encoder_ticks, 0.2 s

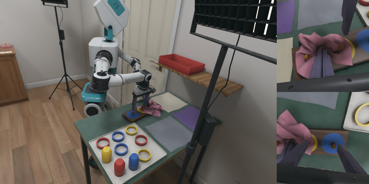R joints 107 91 -113 127 -86 84 95, 301 -357 92, -6 12 -99, -86 -51 -1, 90. L joints 60 -7 -88 91 35 -63 39, 383 -258 48, 32 -56 -76, -88 -48 -2, 2. Torso joints 334. Base. Camera 150 -1281 723, 13 87 -48, 99 -10 8
3261,3080,762,3493,1066,3002,3131,90,2732,1973,1043,3085,2452,1331,2491,2,334,0,0,2048

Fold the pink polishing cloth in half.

3222,3116,742,3549,994,2970,3155,90,2720,1964,1029,3051,2474,1335,2478,0,333,0,0,2048
